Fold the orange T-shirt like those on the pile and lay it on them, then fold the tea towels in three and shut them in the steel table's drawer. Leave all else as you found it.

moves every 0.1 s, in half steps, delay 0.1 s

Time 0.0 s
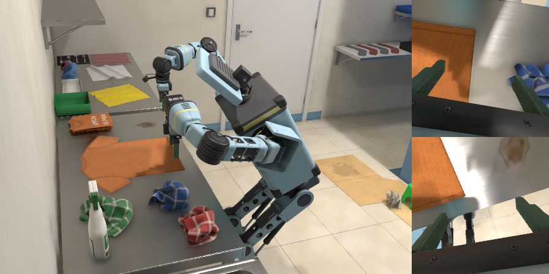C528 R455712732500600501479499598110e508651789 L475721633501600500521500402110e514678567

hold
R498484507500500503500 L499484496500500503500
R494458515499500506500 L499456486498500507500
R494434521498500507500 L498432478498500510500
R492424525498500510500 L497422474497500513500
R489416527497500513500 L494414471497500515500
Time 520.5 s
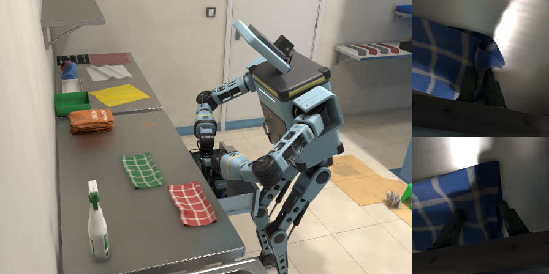C528 R511794696501600497470503595060e512719771 L525795653497599512530513405016e568713587

L504504489494500499500
R500502500 L504504489496500498508
L503504487496500498500
L503504487496500498508
R500504500 L504502489496500498500
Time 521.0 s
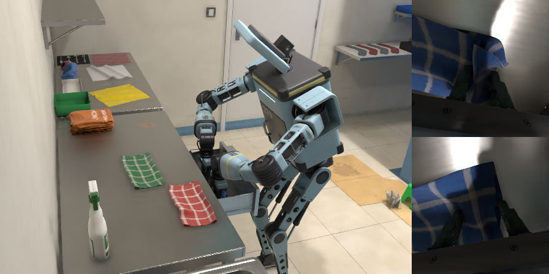C528 R511794696501600497470503595060e512719771 L526795651498600508530509405039e568713587

L502502490496500498508
L501502492494500499500
L502504490494500499508
L502502490496500498500
R500502500 L504502489496500498508
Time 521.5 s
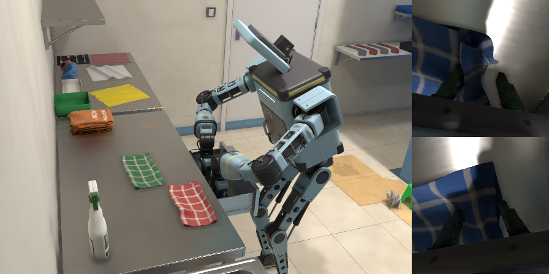C528 R511794696501600497470503595060e512719770 L527795648499600504530504405055e568712587

L502504490
L502504490496500498508
R500504500 L502504490
L504504492496500498500
hold
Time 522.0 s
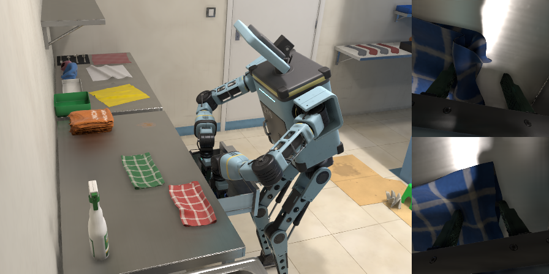C528 R511794695501600497470503595060e512719770 L527795646500600502530502405071e568712587

hold
L500504497
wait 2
R501492502 L500494497
R501482502 L500484500500500500500
R500476500 L497476503501500502500
R500478500499500498462 L498478504501500502466
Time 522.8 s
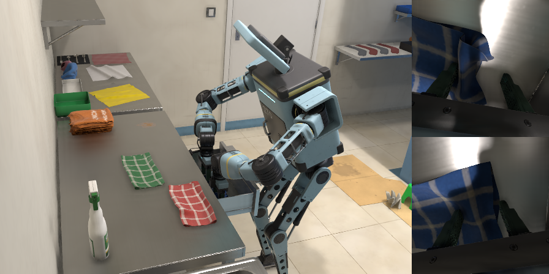C528 R511790696501600497470503595060e511718771 L527791646499600502530502405069e568710586

R500486500 L496486511
R502496499 L495496519
R500500497497500500500 L493500524503498500500
R500500497 L495500522
L494500521
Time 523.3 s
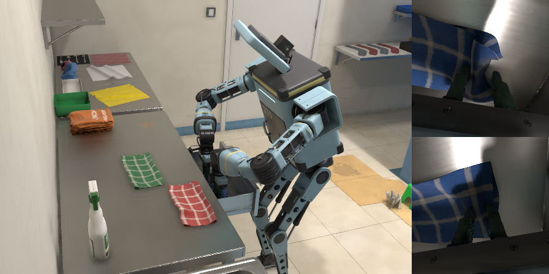C528 R511789695501600495470505595022e511717772 L526790651499600503531504405036e566711588

R502502499 L492502519
R502508499 L496506514501500502500
R502512499 L499512506
R502514499 L500514500
R500514500 L499514498
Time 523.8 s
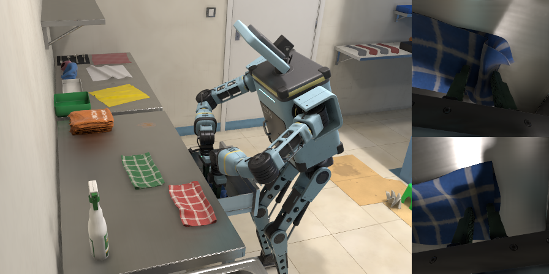C528 R512791695501600495470505595022e511718772 L525792654498600504531504405036e565712590

R498514501 L500514500
R498514501 L500514500
R500508500
hold
hold
hold
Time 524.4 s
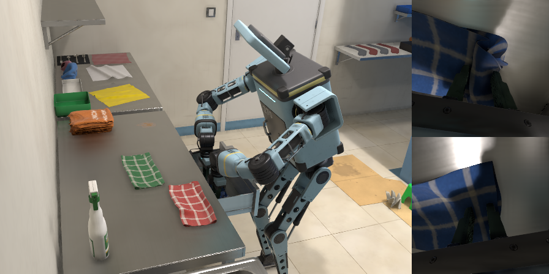C528 R512793695501600495470505595022e512719771 L525794654498600504531504405036e565713591

R500502500
R500504500 L502506499502500499503
hold
L503504495500500500504
R500504500499500498500 L504504492
L502502493500502500503
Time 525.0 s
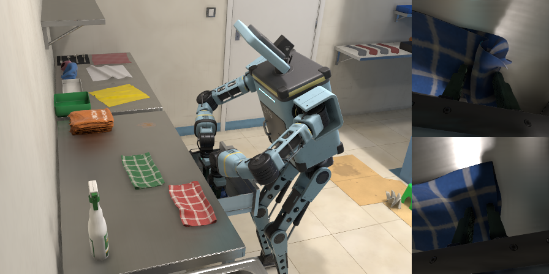C528 R512793695501600495470505595022e512719771 L525795653499600504531504405043e565713590

L502502493
L502504493500500500503
L502504493
L502504493499500498504
L502506493
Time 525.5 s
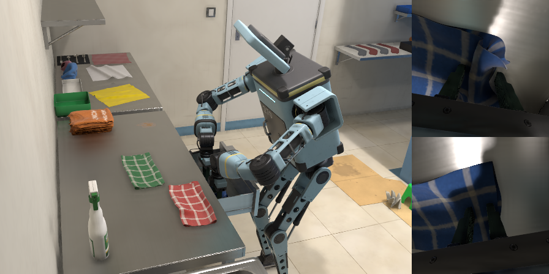C528 R512793695502600495470505595022e512719772 L526795651499600504530504405053e566713589

R500504500500500500504 L502504490499500498503
L504504489
R500504500500500500505 L502506490498500501504
L502504490
R500506503500500500504 L503506487497500500504
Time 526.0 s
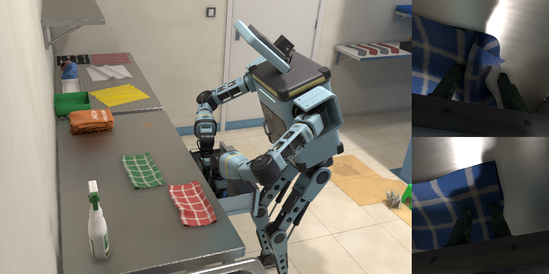C528 R512793695502600495470506595030e512719771 L526795650498600504530504405060e567713588

L503506487
R500504503500500500504 L504504486499500498504
L504506486
R498506501500500500505 L504506489499500498503
L503506487
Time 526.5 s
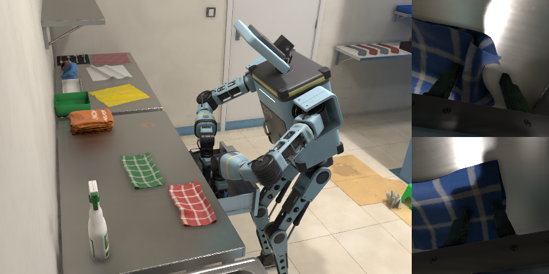C528 R512793695501600494469506595042e512719772 L527795648499600503530504405069e568712587

R500504503 L503504487
hold
hold
L501506494
hold
hold
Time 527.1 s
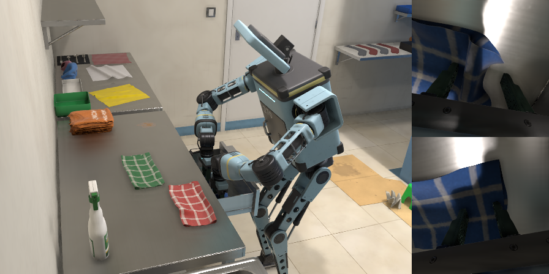C528 R512793695501600494469506595042e512719772 L527795647499600503530503405070e568712586

L500500497494500499500
L502500493487498497500
L501498492486498496500
L502498493486500496492
L502498490487500497500
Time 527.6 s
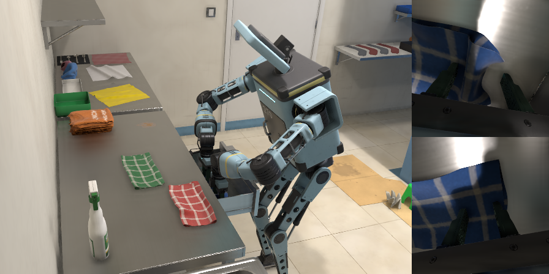C528 R512793695501600494469506595042e512719772 L527794646501600496531495405063e566712589

L503500487490500498500
L504500486492500496500
L504500486492500496500
L503500487492498496500
L503500487490498498500
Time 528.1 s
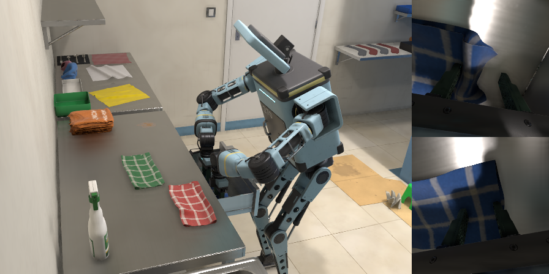C528 R512793695501600494469506595042e512719772 L528794644504599489531488406063e564711590

L503500487492500499500
L504502486493500498482
L504502486492500496500
L504502486492500496500
L502500490492500496500
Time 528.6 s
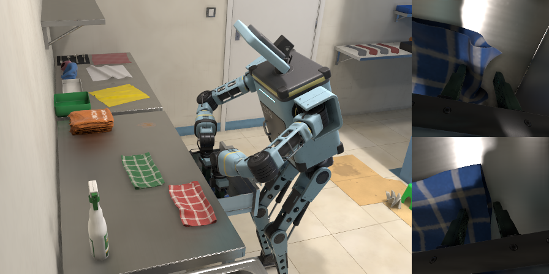C528 R512794695501600494469506595042e512720772 L529793641505598482530481407045e564710590

L504500489490500498500
L502502490492500499500
L502502490493500498500
L502502490492500496500
L504502492492500496485
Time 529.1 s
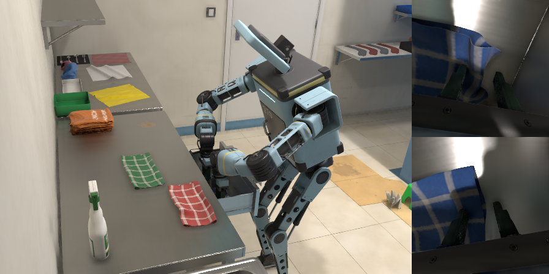C528 R512794695501600494469506595042e512720772 L530793638507597476530475408045e562709591

L504502492493500498500
L504502489493500498500
L502502490493500498500
L504502492495500497500
L504502492495500497500
